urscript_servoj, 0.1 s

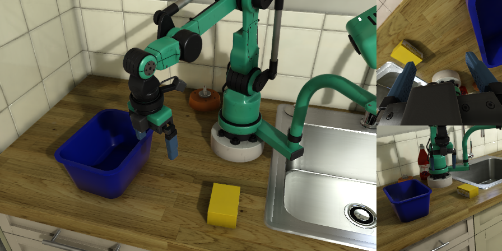R joints -17 8 103 -2 99 1, 281 80 181, -15 -9 -99, 28 -96 4, 76. Camera 504 546 587, -44 -69 -58, -84 53 0
servoj([-0.3017, 0.1319, 1.7949, -0.0394, 1.7358, 0.0134])
rq_move(0)

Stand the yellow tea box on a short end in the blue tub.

servoj([-0.4446, 0.2108, 1.9671, -0.0385, 1.8231, 0.0133])
